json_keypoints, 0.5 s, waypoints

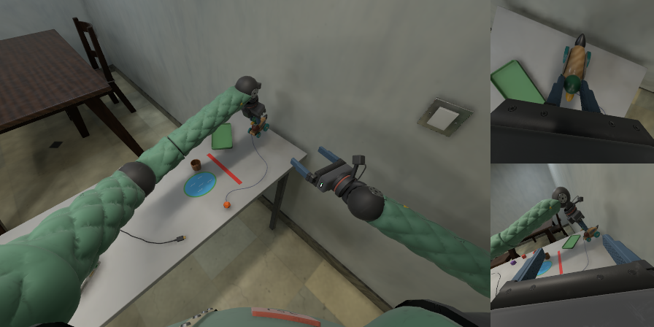R 577 -232 1056, 87 48 -7, 47 -87 -11, 110. L 923 -94 937, 29 -20 -93, -66 -75 -4, 30. Camera 139 -10 1550, 65 -3 -76, -5 -100 0
{"right": {"points": [472.2, -289.8, 1064.6, 546.4, -175.3, 1063.2, 607.8, -289.0, 1049.0]}, "left": {"points": [887.8, -70.0, 1049.1, 906.3, -113.1, 935.9, 939.3, -75.9, 938.1]}}

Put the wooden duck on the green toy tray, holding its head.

{"right": {"points": [472.4, -289.7, 1064.5, 546.7, -175.2, 1063.0, 608.0, -289.0, 1049.0]}, "left": {"points": [888.3, 25.2, 1042.5, 929.0, 14.0, 929.7, 931.9, 34.1, 930.6]}}
